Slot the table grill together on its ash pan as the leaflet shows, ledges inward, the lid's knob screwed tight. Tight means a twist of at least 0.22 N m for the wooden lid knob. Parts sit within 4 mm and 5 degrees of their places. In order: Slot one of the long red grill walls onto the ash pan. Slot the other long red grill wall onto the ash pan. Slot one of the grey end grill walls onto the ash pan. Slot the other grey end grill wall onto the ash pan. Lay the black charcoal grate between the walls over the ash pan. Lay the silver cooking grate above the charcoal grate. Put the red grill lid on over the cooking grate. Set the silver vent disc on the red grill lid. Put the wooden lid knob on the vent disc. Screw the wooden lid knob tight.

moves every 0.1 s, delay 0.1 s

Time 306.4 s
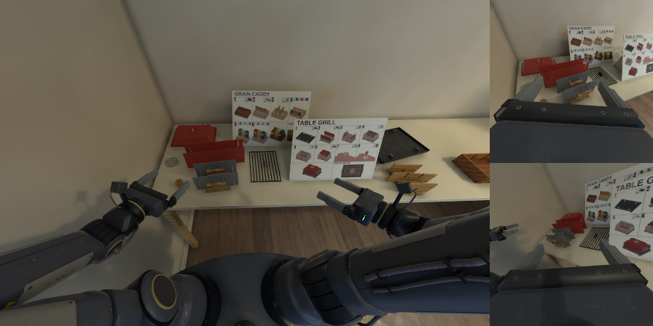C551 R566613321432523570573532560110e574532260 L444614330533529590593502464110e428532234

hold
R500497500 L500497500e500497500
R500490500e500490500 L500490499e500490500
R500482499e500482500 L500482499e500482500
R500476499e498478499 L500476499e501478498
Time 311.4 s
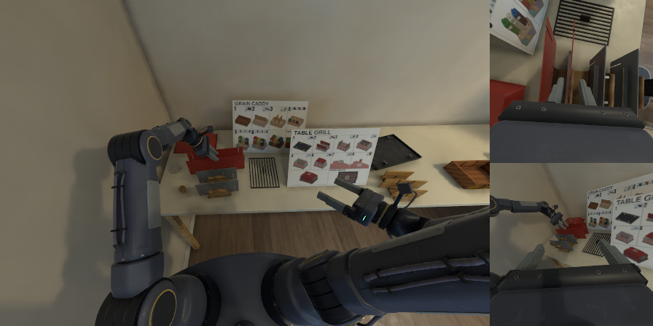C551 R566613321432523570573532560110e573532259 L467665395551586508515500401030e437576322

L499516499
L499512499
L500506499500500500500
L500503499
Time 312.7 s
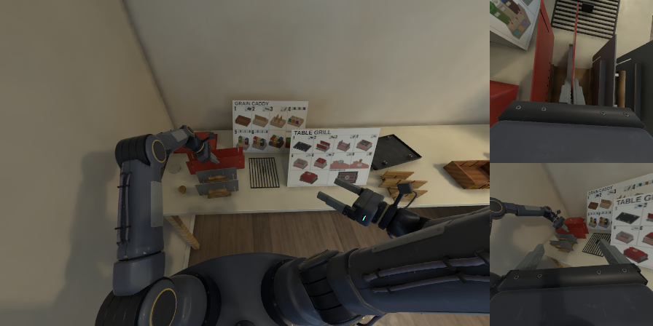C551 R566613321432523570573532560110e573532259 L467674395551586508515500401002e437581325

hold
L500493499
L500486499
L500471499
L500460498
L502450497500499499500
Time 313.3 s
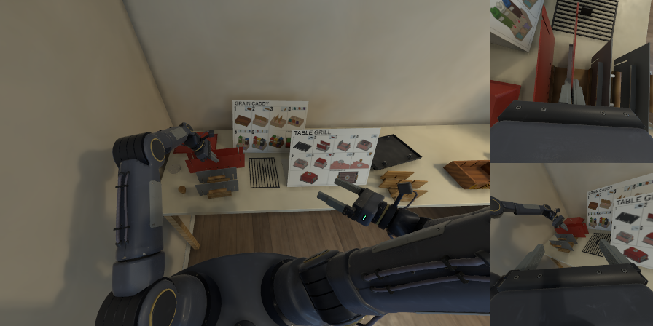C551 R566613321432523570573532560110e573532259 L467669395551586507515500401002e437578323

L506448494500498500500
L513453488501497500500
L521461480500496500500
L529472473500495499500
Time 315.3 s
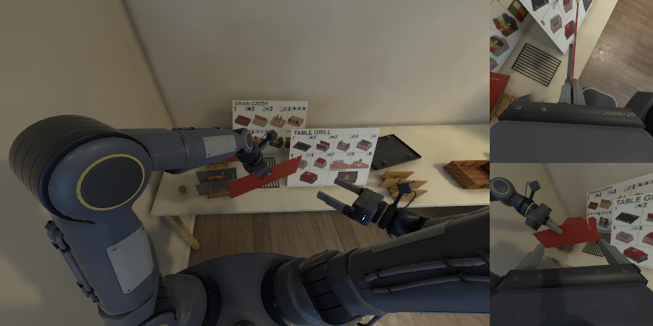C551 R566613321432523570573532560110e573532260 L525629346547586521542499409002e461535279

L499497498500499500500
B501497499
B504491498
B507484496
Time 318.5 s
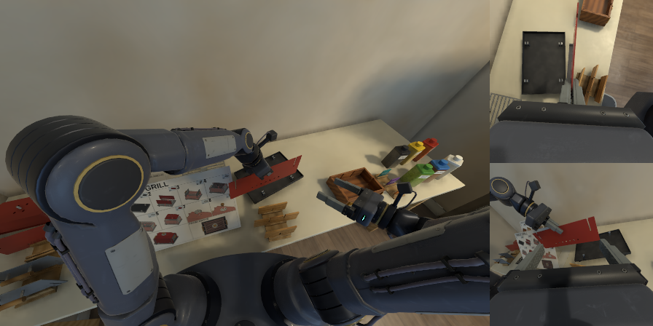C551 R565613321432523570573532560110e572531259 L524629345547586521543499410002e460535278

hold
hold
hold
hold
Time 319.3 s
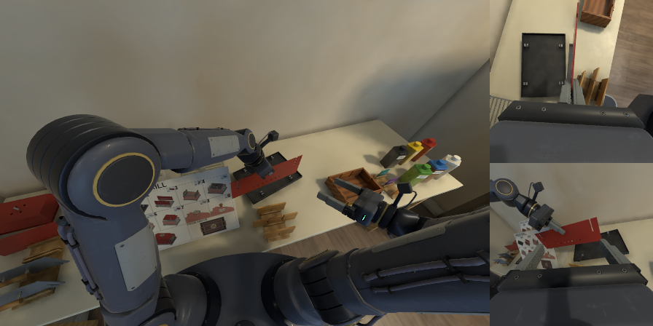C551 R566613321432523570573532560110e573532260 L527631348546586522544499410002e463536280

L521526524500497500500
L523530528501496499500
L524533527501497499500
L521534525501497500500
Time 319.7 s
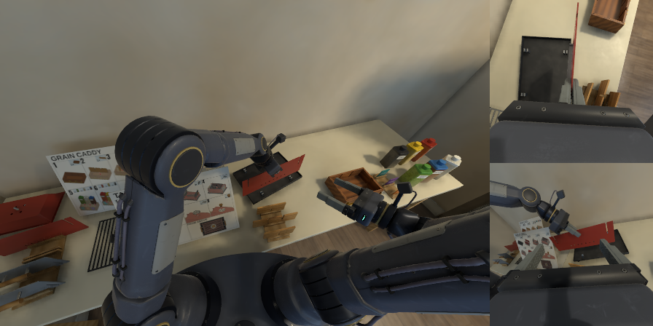C551 R566613321432523570573532560110e573532259 L536644359546586524548499412002e473545291

L517532520500497500500
L512529514500497500500
L506521508
L502512503
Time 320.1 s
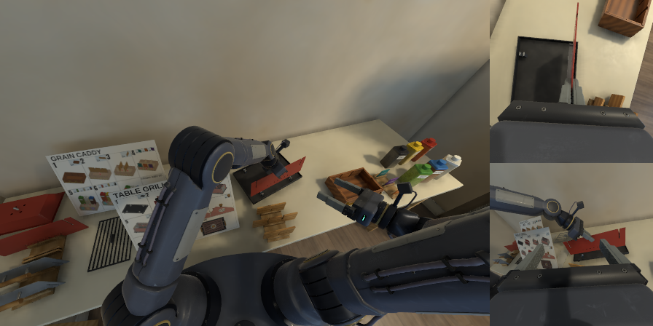C551 R566613321432523570573532560110e573532259 L544659367544586525551499414002e483557301

L499503501
L499499499
hold
hold
hold
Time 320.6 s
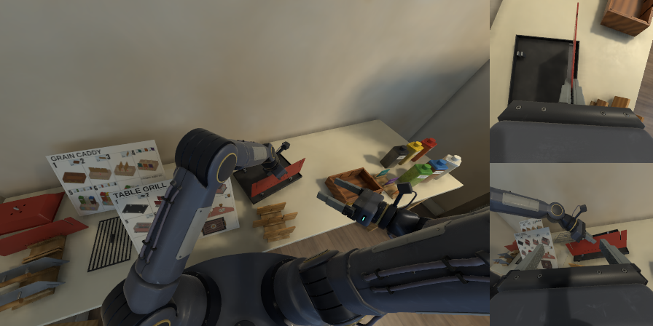C551 R566613321432523570573532560110e573532259 L544662368544586525551499414002e485560304

L499498499501499499500
L499500500
L499502500
L499502499
L499502498
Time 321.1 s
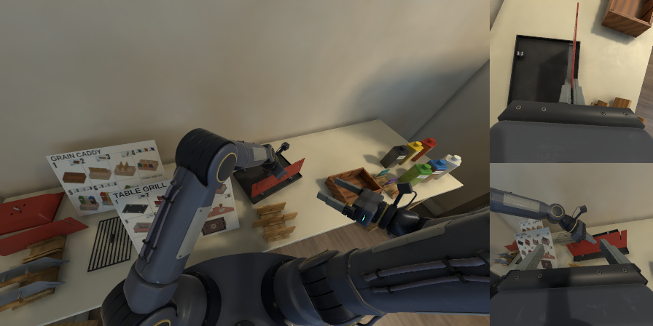C551 R566613321432523570573532560110e573532259 L544663369545586526552500414002e485561304

L499503498
L499504499
L499503499
L499502499
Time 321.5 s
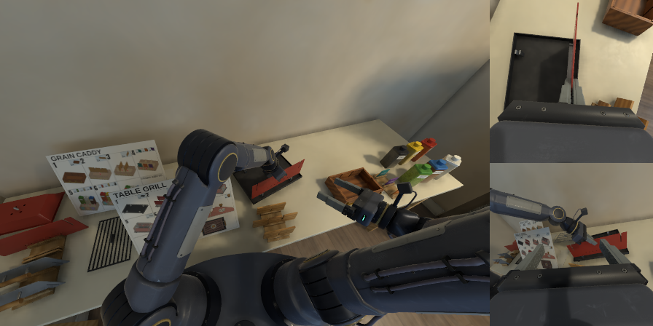C551 R566613321432523570573532560110e573532259 L544665369544586526552499414002e485562305

L499502498
L499503498
L499503498
L499503499
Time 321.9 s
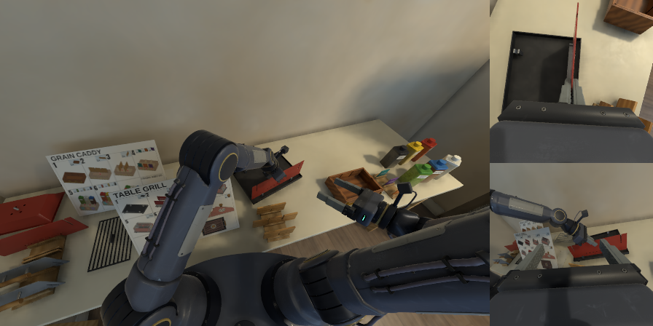C551 R566613321432523570573532560110e573532259 L544667368544586527552500414002e485563306

L499503499
L498502499
L498500499
hold
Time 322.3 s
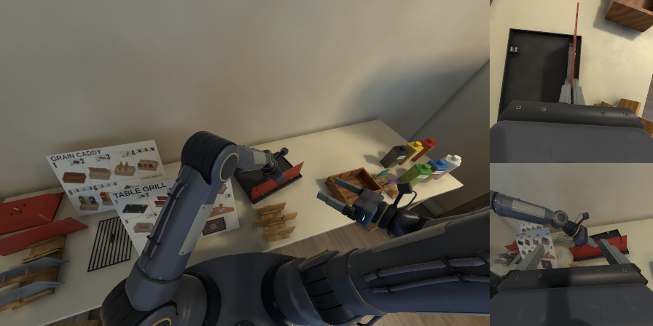C551 R566613321432523570573532560110e573532259 L544670369544586526551500414002e485565307

hold
L499500499500500500522
hold
hold
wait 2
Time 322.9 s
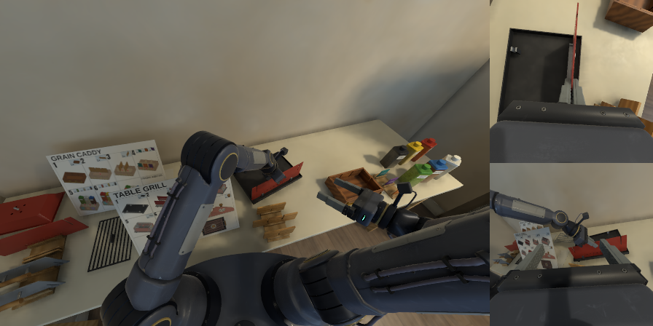C551 R566613321432523570573532560110e573532260 L544670369545586526552499414009e485565308

hold
hold
hold
hold
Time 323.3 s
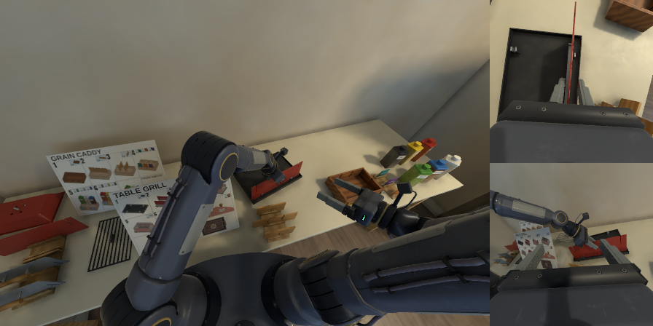C551 R566613321432523570573532560110e573532260 L544670369545586526552499414024e485565308

L499493499
L499485498
L496475495500503500500
L491468491500508500500
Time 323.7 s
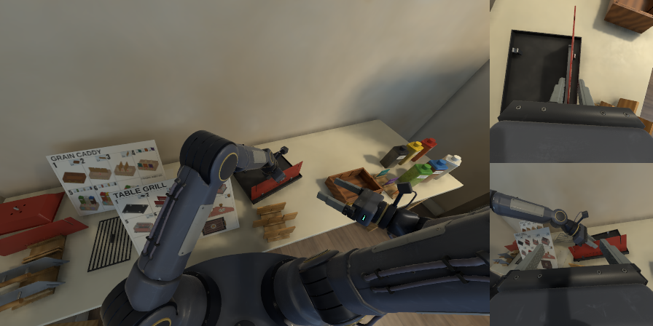C551 R566613321432523570573532560110e573532259 L544667369545586526552500414024e485563306

L484463486500515499500
L478461481500521499500
L472460476500526500500
L470463472500528500500
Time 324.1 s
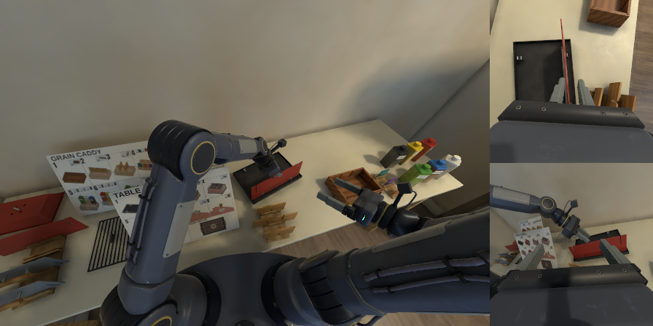C551 R566613321432523570573532560110e573532260 L538652363550585517533499406024e473553303

L468465472500529499500
L465468473499529499500
L460474475499527499500
L455479477499524499500
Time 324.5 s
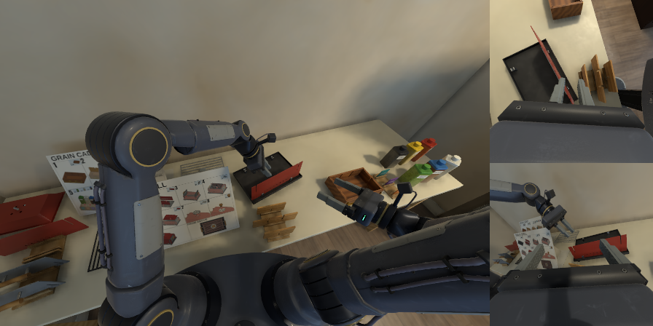C551 R566613321432523570573532560110e573532260 L525637352553585495492500400024e456546299

L450485479499522499500
L448490481499520498503
L445491482499519498500
L446492483499519499500
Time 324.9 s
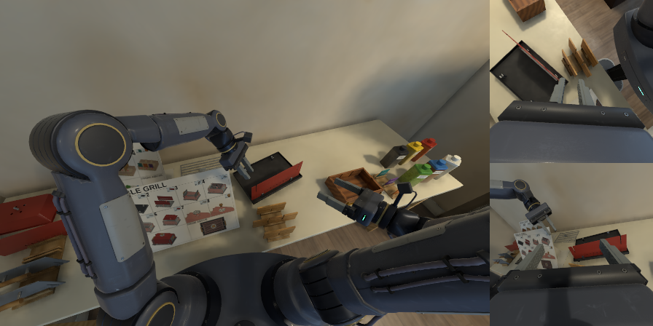C551 R566613321432523570573532560110e573532260 L504630343550584478460500408024e442544295

L445492482499519499500
L445492482499519498500
L445492483499519498500
L444492483499519499500
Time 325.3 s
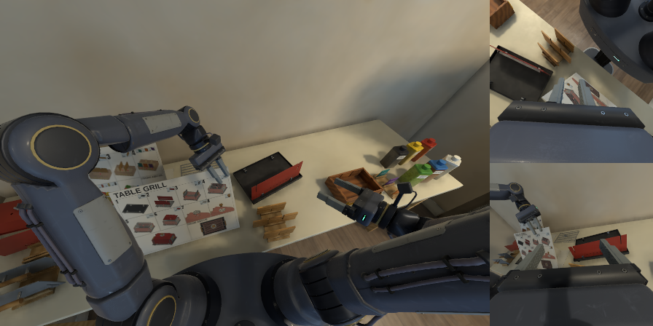C551 R566613321432523570573532560110e573532260 L481626336544582465436501423027e432543291

L444492483499519499500
L444492483499519499500
L445492484499519499500
L445493484499519499500
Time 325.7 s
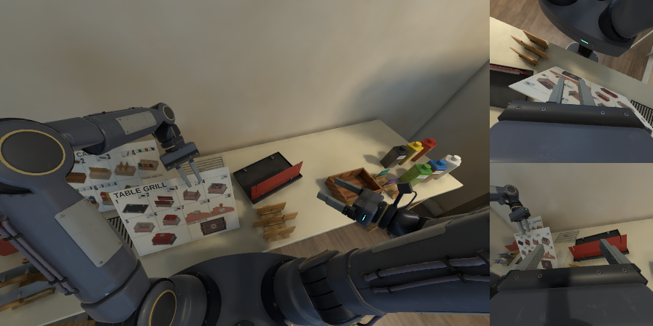C551 R566613321432523570573532560110e573532260 L458623329535581453418502443027e425542287

L444493484499519499500
L444493484500519499500
L445495485500519500500
L444498485500520500500
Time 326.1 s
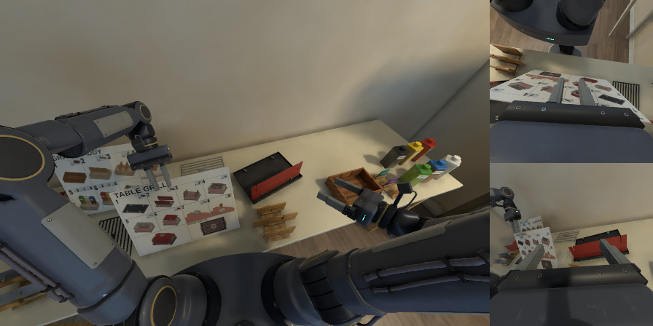C551 R566613321432523570573532560110e573532260 L434620323522580445405504468027e420542283

L443503487499520501500
L442508489500521502500
L442512491500521503500
L444514491500521503500
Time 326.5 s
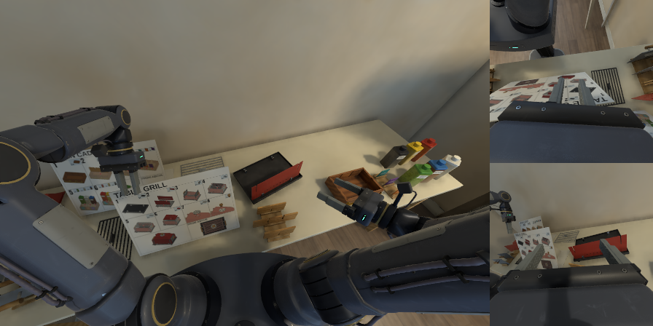C551 R566613321432523570573532560110e574532260 L410621317505580441400504497027e416543281

L444514491500521503500
L443514492501522503503
L442514492501522503500
L443514492500521503500
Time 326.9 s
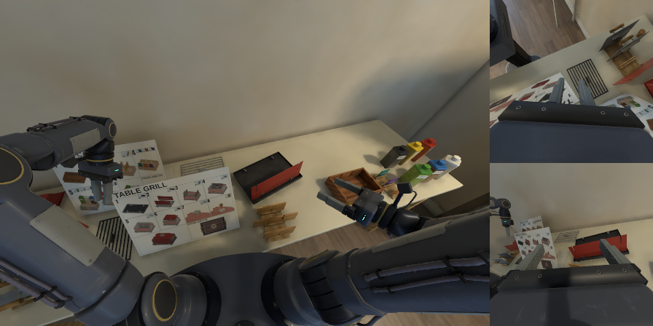C551 R566613321432523570573532560110e574532260 L386627314483580443404500528027e413544280

L442515492500521504500e488505495
L444514493500521504500
L444513494500521504500
L444514494500521504500
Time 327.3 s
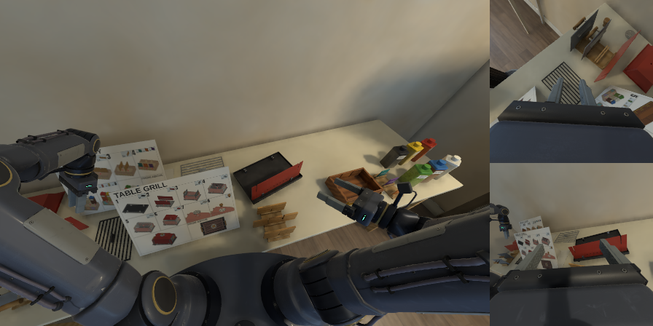C551 R566613321432523570573532560110e574532260 L361633311464579450417496555030e408546278

L445514494500521503500
L445515494499520503500
L446516493499517503500
L448517493500515501500
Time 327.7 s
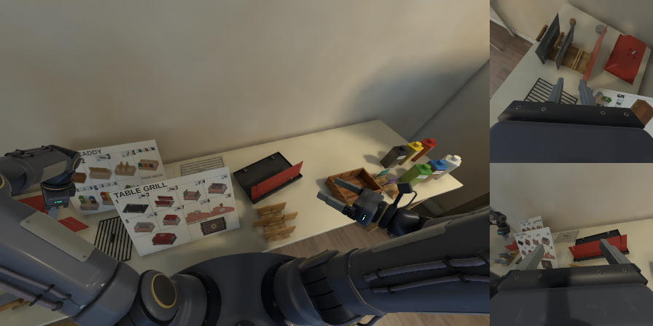C551 R566613321432523570573532560110e574532260 L337639308447576463437494578030e403549277

L448520492499512500500
L450521492499509499500
L450523492499507498500
L450523492498507498500
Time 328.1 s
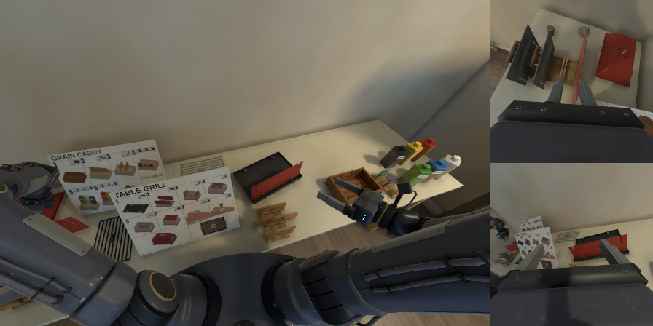C551 R566613321432523570573532560110e574532260 L315647305442576471451496587030e395557278

L456521492498506498500
L463517493499505498500
L473512495500504499500
L483507497
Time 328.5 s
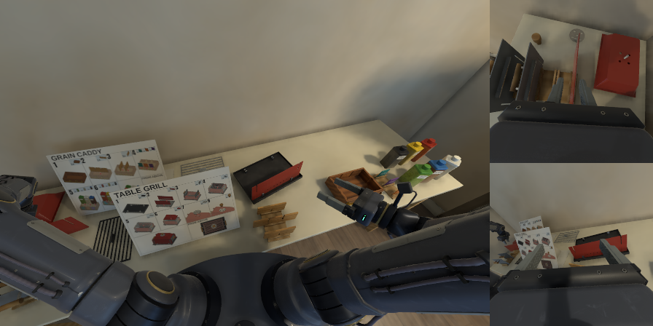C551 R566613321432523570573532560110e574532260 L296656302443577473459501591030e385570279

L493503499
hold
hold
hold
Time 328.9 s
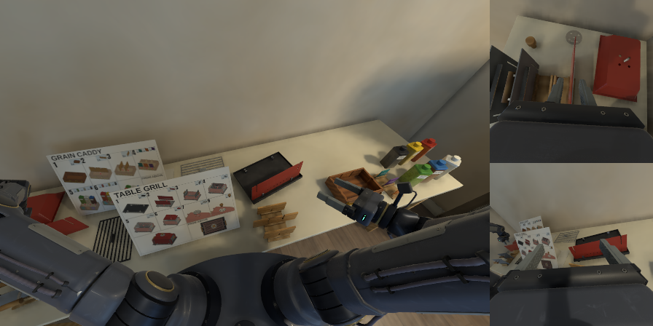C551 R566613321432523570573532560110e574532260 L292658301442578475460500592030e382574278

hold
hold
L502499500
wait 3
L501502499
